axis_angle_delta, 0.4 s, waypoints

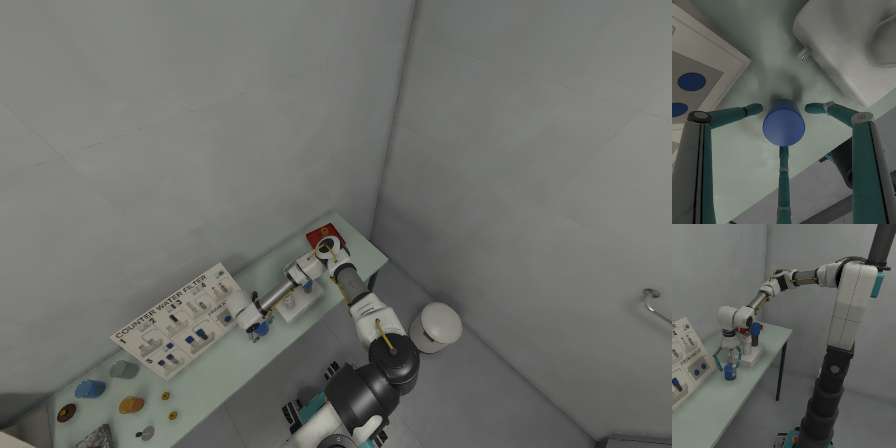R 475 31 821, 0 0 -100, -95 -33 0, 74, tips 0 -43 199, 37 21 199, -38 22 199. Base. Camera 40 -51 1962, 47 -37 -80, -62 -79 0

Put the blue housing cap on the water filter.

position: 0.0 0.1 -0.1; rotation: 0.51 -0.85 -0.09 0.2; gripper: 6.1; thumb: 0.0 0.8 0.0; index: -0.7 -0.4 0.0; middle: 0.7 -0.4 0.0
base: 0.0 0.0 0.0
